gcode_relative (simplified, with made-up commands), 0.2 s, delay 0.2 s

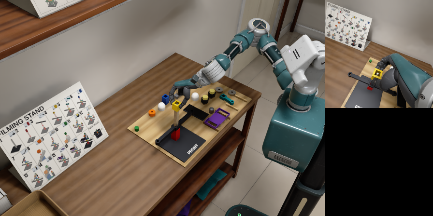R 505 8 237, 7 37 -93, 98 -17 1, 24, tips 15 27 124, 23 66 125, 6 66 125, -10 42 56, -22 42 51. Base. Camera 53 933 1179, 36 -63 -69, -87 -50 1

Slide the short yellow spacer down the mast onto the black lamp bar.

G91 G1 X0.3 Y0.5 Z-31.9 A0.0 B0.0 C0.0 S9.2
